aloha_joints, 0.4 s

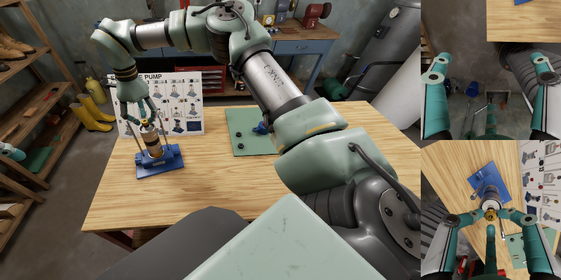R joints 108 18 -111 72 -99 97 -83, 589 -111 254, 0 0 -100, 22 -98 0, 30, tips 0 -23 147, 20 12 147, -20 11 147. L joints 120 44 -93 106 -109 125 -70, 438 216 395, 0 0 -100, 0 -100 0, 142, tips 0 82 147, 71 -41 147, -71 -41 147. Torso joints 426. Base. Head -35 48. Camera 92 -44 639, 55 -38 -74, -57 -82 0
[2.086, 0.762, -1.623, 1.847, -1.898, 2.189, -1.224, 1.00, 0.000, 0.082, 0.147, 0.071, -0.041, 0.147, -0.071, -0.041, 0.147, 1.878, 0.314, -1.945, 1.262, -1.719, 1.690, -1.442, 0.21, 0.000, -0.023, 0.147, 0.020, 0.012, 0.147, -0.020, 0.011, 0.147, 0.426, 0.000, 0.000, 0.000, -0.606, 0.835]

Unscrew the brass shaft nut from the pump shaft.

[2.086, 0.762, -1.623, 1.848, -1.898, 2.189, -1.223, 1.00, 0.000, 0.082, 0.147, 0.071, -0.041, 0.147, -0.071, -0.041, 0.147, 1.856, 0.325, -1.900, 1.264, -1.765, 1.724, -0.314, 0.21, 0.000, -0.024, 0.146, 0.020, 0.011, 0.146, -0.021, 0.012, 0.147, 0.426, 0.000, 0.000, 0.000, -0.605, 0.835]
